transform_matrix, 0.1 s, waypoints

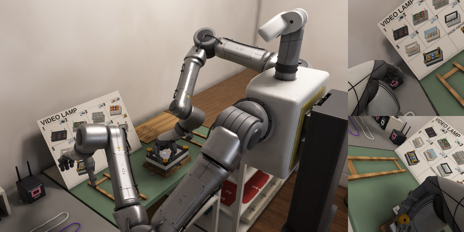R 460 94 78, 1 1 -100, 86 52 1, 15, tips 16 32 134, 26 62 135, 7 66 135, -11 47 60. L 541 439 162, 0 0 -100, -100 0 0, 104, tips 7 24 126, 25 -126 126, 7 -126 127, -11 -127 123. Base. Camera -246 914 830, 56 -70 -45, -78 -63 1
right matrix: -0.516 0.857 0.009 0.460 0.857 0.516 0.013 0.094 0.006 0.014 -1.000 0.078; gripper: 0.015; thumb: 0.016 0.032 0.134; index: 0.026 0.062 0.135; middle: 0.007 0.066 0.135; ring: -0.011 0.047 0.060
left matrix: 0.000 -1.000 0.000 0.541 -1.000 0.000 -0.005 0.439 0.005 0.000 -1.000 0.162; gripper: 0.104; thumb: 0.007 0.024 0.126; index: 0.025 -0.126 0.126; middle: 0.007 -0.126 0.127; ring: -0.011 -0.127 0.123
base: 0.000 0.000 0.000

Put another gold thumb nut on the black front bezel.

right matrix: -0.245 0.969 0.020 0.461 0.970 0.245 0.004 0.094 -0.001 0.021 -1.000 0.077; gripper: 0.000; thumb: 0.015 0.050 0.129; index: 0.025 0.055 0.133; middle: 0.007 0.057 0.132; ring: -0.011 0.046 0.060
left matrix: 0.000 -1.000 0.000 0.541 -1.000 0.000 -0.005 0.439 0.005 0.000 -1.000 0.163; thumb: 0.007 0.023 0.126; ring: -0.011 -0.126 0.123
